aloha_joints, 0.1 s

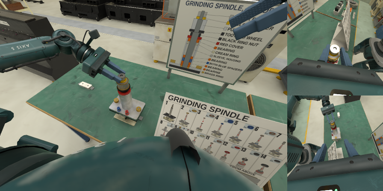R joints 96 51 -57 107 -56 80 -19, 400 -101 487, 6 74 -67, 100 -9 -1, 57. L joints 85 76 -89 111 -39 59 -72, 404 196 286, 2 -85 -53, -100 -2 0, 33. Torso joints 494. Base. Head 15 50. Camera 104 20 568, 62 17 -77, 26 -97 0
[1.484, 1.333, -1.547, 1.936, -0.673, 1.022, -1.254, 0.30, 1.674, 0.897, -0.991, 1.864, -0.973, 1.391, -0.332, 0.52, 0.494, 0.000, 0.000, 0.000, 0.263, 0.873]

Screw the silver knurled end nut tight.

[1.485, 1.312, -1.546, 1.977, -0.699, 0.982, -1.207, 0.29, 1.673, 0.901, -0.989, 1.868, -0.971, 1.391, -0.332, 0.52, 0.494, 0.000, 0.000, 0.000, 0.263, 0.873]
